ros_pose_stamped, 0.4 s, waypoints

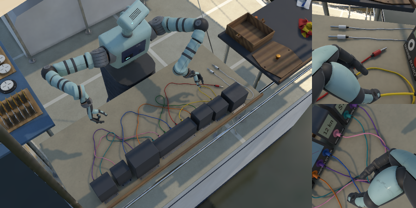R 443 -419 220, 56 66 -50, 18 -68 -71, 18, tips 13 18 105, 13 61 105, 5 36 62. L 536 235 87, 73 6 -68, 35 -89 29, 18, tips 13 -18 104, 13 -61 105, 6 -37 62. Base. Camera 1297 -640 1628, -45 30 -84, 60 80 -3
right_pose: {position: {x: 0.4431, y: -0.4188, z: 0.2199}, orientation: {x: -0.864, y: 0.037, z: -0.307, w: 0.398}}
right_gripper: {position: 0.0180}
right_thumb: {thumb_x: 0.0126, thumb_y: 0.0182, thumb_z: 0.1048}
right_index: {index_x: 0.0128, index_y: 0.0612, index_z: 0.1051}
right_middle: {middle_x: 0.0054, middle_y: 0.0365, middle_z: 0.0624}
left_pose: {position: {x: 0.5360, y: 0.2355, z: 0.0874}, orientation: {x: 0.889, y: 0.222, z: 0.395, w: 0.063}}
left_gripper: {position: 0.0183}
left_thumb: {thumb_x: 0.0126, thumb_y: -0.0180, thumb_z: 0.1042}
left_index: {index_x: 0.0126, index_y: -0.0608, index_z: 0.1053}
left_middle: {middle_x: 0.0056, middle_y: -0.0369, middle_z: 0.0619}
base: {forward: 0.0000, left: 0.0000, turn_left: 0.000}

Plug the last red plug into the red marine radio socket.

right_pose: {position: {x: 0.4437, y: -0.4188, z: 0.2197}, orientation: {x: -0.864, y: 0.037, z: -0.307, w: 0.397}}
right_gripper: {position: 0.0179}
right_thumb: {thumb_x: 0.0125, thumb_y: 0.0179, thumb_z: 0.1048}
right_index: {index_x: 0.0125, index_y: 0.0612, index_z: 0.1052}
right_middle: {middle_x: 0.0054, middle_y: 0.0367, middle_z: 0.0617}
left_pose: {position: {x: 0.5396, y: 0.3359, z: 0.0412}, orientation: {x: 0.890, y: 0.252, z: 0.367, w: -0.104}}
left_thumb: {thumb_x: 0.0125, thumb_y: -0.0181, thumb_z: 0.1042}
left_index: {index_x: 0.0124, index_y: -0.0613, index_z: 0.1052}
left_middle: {middle_x: 0.0056, middle_y: -0.0370, middle_z: 0.0612}
base: {forward: 0.0001, left: 0.0000, turn_left: 0.000}
